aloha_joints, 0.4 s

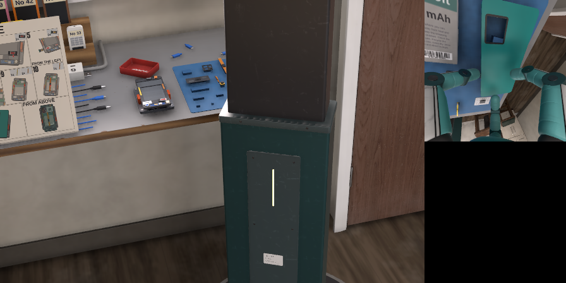R joints -17 7 90 22 -95 95, 411 94 27, 8 -30 -95, 22 -92 31, 59, tips 0 -38 144, 32 19 144, -33 19 144. Torso joints 821. Base. Camera -1395 -237 979, 80 24 -55, 26 -96 -5
[-0.290, 0.130, 1.568, 0.383, -1.663, 1.664, 0.40, 0.000, -0.038, 0.144, 0.032, 0.019, 0.144, -0.033, 0.019, 0.144, 0.821, 0.000, 0.000, 0.000]

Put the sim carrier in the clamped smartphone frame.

[-0.287, 0.091, 1.643, 0.456, -1.638, 1.754, 0.21, 0.000, -0.027, 0.136, 0.019, 0.011, 0.136, -0.019, 0.011, 0.136, 0.821, 0.000, 0.000, 0.000]
